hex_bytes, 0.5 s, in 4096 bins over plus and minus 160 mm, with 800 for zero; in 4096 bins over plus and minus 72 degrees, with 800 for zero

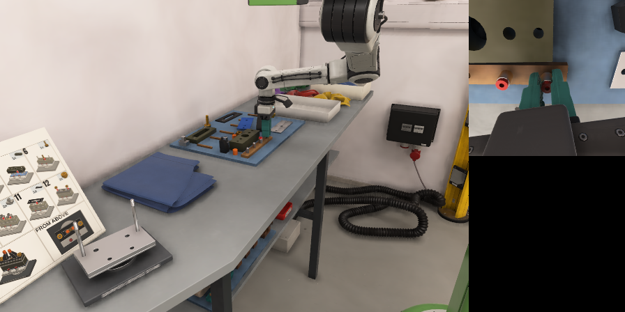R 113 502 1282, 0 100 0, 32 0 95, 15. Base. Camera 1397, -1 42 91, 100 3 0

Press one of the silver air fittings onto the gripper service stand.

7FE8094EB800800800FFF800800800
